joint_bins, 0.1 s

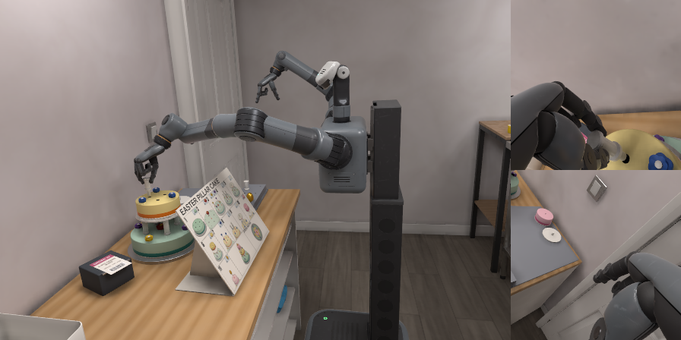R joints 120 111 -86 83 119 -92 -22, 462 -529 435, -1 0 -100, 90 43 -1, 71, tips 17 -13 122, 29 104 124, 6 43 75, -13 40 66. L joints 110 62 -109 83 75 -73 85, 725 312 264, 3 10 -99, -75 -65 -9, 3, tips 16 -33 123, 25 -60 124, 6 -45 63, -13 -42 57. Torso joints 618. Base. Camera -22 1496 671, 26 -92 -29, -96 -25 -8

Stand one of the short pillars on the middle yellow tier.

128 128 128 128 128 128 128 186 128 128 128 128 128 128 128 128 128 128 128 128 128 127 128 127 128 128 128 1 128 128 128 128 128 128 128 128 128 128 128 128 128 128 128 128
